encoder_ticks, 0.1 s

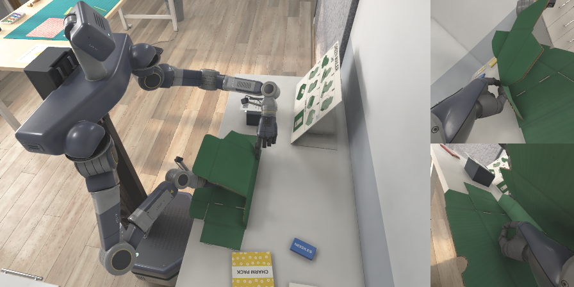R joints 63 43 -118 118 7 -48 39, 394 -14 -9, 20 17 -96, 77 58 27, 0, tips 33 78 94, 29 113 120, 5 40 63, -10 37 59, -22 37 55. L joints 41 62 -69 63 104 -81 -77, 535 143 50, 1 -24 -97, -1 97 -24, 0, tips 33 -76 97, 27 -110 121, 6 -40 64, -10 -37 59, -22 -37 55. Torso joints 519. Base. Camera 592 -654 973, -20 64 -74, 97 21 -8
2760,2535,707,3388,2131,1497,2496,0,33,78,94,29,113,120,5,40,63,-10,37,59,-22,37,55,2520,2749,1268,2770,3234,1132,1176,0,33,-76,97,27,-110,121,6,-40,64,-10,-37,59,-22,-37,55,519,0,0,2048

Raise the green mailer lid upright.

2725,2538,727,3371,2161,1460,2485,0,33,78,94,28,90,126,5,40,63,-10,37,59,-21,37,55,2558,2746,1230,2841,3216,1138,1209,0,34,-77,96,28,-110,121,6,-40,64,-10,-37,59,-22,-38,55,518,0,0,2048
